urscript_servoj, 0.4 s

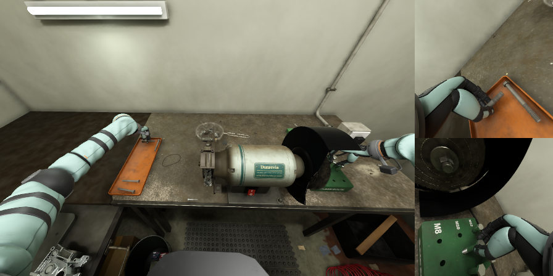R joints 12 74 0 86 114 -75 -15, 456 -495 104, 4 -1 -100, 85 52 3, 10, tips 12 28 104, 18 49 105, 3 52 106. L joints 51 46 -39 62 68 -66 41, 637 347 24, -3 -1 -100, -100 -6 3, 5, tips 12 -29 104, 18 -46 106, 3 -47 106. Torso joints 323. Base. Head 2 40. Camera 103 3 550, 73 2 -68, 3 -100 0
servoj([0.2032, 1.2852, -0.0071, 1.5071, 1.9894, -1.3018, -0.2579]) # right
rq_move(224) # right
set_thumb([0.012, 0.028, 0.104]) # right
set_index([0.018, 0.049, 0.105]) # right
set_middle([0.003, 0.052, 0.106]) # right
servoj([0.8972, 0.8100, -0.6751, 1.0799, 1.1826, -1.1448, 0.7223]) # left
rq_move(240) # left
set_thumb([0.012, -0.029, 0.104]) # left
set_index([0.018, -0.046, 0.106]) # left
set_middle([0.003, -0.047, 0.106]) # left
set_torso([0.323])
set_base([0.000, 0.000, 0.0000])
set_head([0.0305, 0.6994])

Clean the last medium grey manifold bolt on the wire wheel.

rq_move(255) # right
set_thumb([0.011, 0.037, 0.101]) # right
set_index([0.017, 0.047, 0.104]) # right
set_middle([0.003, 0.045, 0.103]) # right
servoj([0.9227, 0.8425, -0.6587, 1.1278, 1.2250, -1.2208, 0.7548]) # left
rq_move(255) # left
set_thumb([0.015, -0.046, 0.098]) # left
set_index([0.017, -0.036, 0.101]) # left
set_middle([0.004, -0.042, 0.103]) # left
set_base([0.000, 0.000, 0.0002])
